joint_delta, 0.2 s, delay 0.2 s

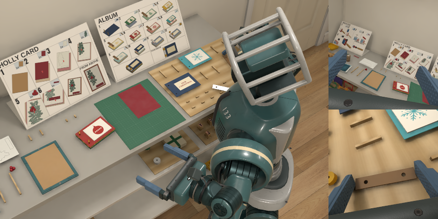R joints -41 42 62 64 -73 94 -102, 166 -621 845, 63 48 -61, 61 -79 0, 94. L joints 8 60 78 138 -76 87 18, 272 358 1326, 93 -35 -7, -35 -94 1, 110. Torso joints 413. Base. Camera 100 991 2287, 15 -64 -75, -97 -24 1

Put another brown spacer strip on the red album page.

R492464508662491474612490 L500499500501500500500500 B500500500
